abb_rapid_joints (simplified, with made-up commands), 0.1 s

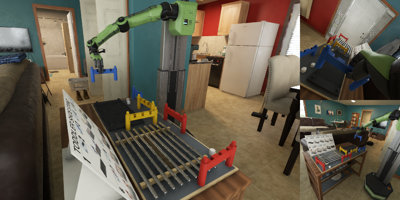R joints -44 70 35 65 62, 189 -679 244, 22 4 -98, 95 21 22, 12, tips 15 40 125, 21 68 127, 3 66 131, -10 40 66. Torso joints 889. Base. Camera 1349 -658 441, -90 27 -34, 28 96 3
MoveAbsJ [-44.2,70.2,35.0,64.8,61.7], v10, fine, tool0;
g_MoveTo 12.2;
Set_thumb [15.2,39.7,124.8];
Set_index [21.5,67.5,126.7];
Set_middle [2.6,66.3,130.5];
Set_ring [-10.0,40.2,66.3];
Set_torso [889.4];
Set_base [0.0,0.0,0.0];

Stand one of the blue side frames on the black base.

g_MoveTo 0.0;
Set_thumb [16.6,64.3,114.4];
Set_index [20.8,54.5,123.4];
Set_middle [3.5,55.3,127.0];
Set_ring [-10.0,40.2,66.6];
Set_base [-2.5,0.0,1.6];
